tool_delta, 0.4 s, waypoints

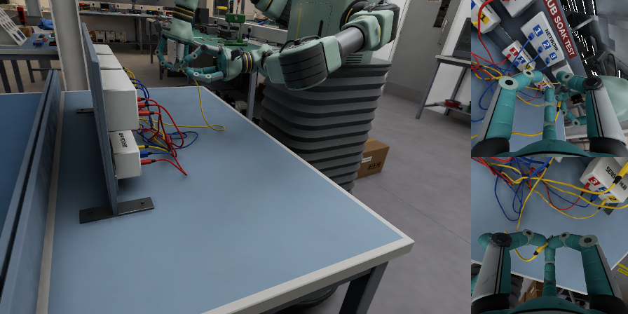R -186 198 948, -22 97 -9, -45 -2 89, 3, tips 0 -15 132, 5 3 133, -6 4 132. L -117 170 875, -94 10 -31, -9 -100 -3, 26, tips 0 21 147, 18 -10 146, -18 -11 146. Base. Camera 384, 4 46 89, 100 -8 0

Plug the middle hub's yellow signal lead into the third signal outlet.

R500500500500500500497t500507496i490494492m509494492 L500500500501500500501t500500500i501499500m500500500 B489403500
